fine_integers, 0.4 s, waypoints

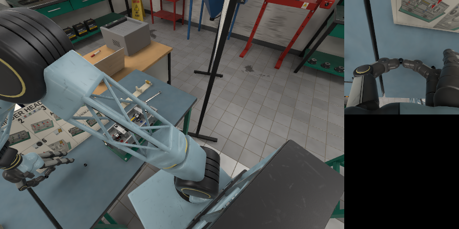R 503 508 69, 0 1 -100, 29 -96 -1, 5, tips 0 -17 158, 30 110 169, 0 12 160, -30 110 168. Base. Camera -1 158 780, 48 -37 -79, -61 -79 0
50308,50842,6867,-30971,-4623,-26,540,0,-1693,15839,3035,10981,16851,0,1177,16017,-3034,11008,16806,0,0,0

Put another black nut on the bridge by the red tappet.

49144,42525,11818,-29899,-9476,54,0,0,-1216,15598,3034,9800,17540,0,482,15677,-3034,9725,17495,0,1,1
